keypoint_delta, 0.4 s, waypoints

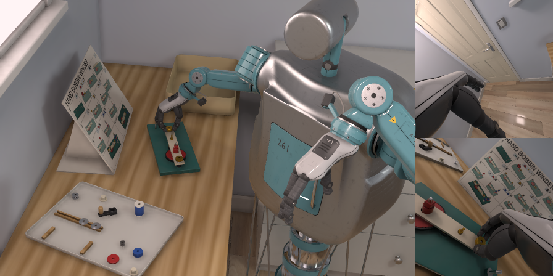R -81 1135 1778, 0 100 0, -100 0 -9, 17, tips 16 31 124, 24 62 125, 6 63 125. L 215 684 839, 0 100 0, 76 0 65, 96, tips 15 12 123, 21 -106 124, 4 -106 125. Base. Camera 1188, 3 55 83, 100 -5 0

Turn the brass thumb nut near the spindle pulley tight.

R500500500475500516522500487t498512497i499494498m500494498 L500500500
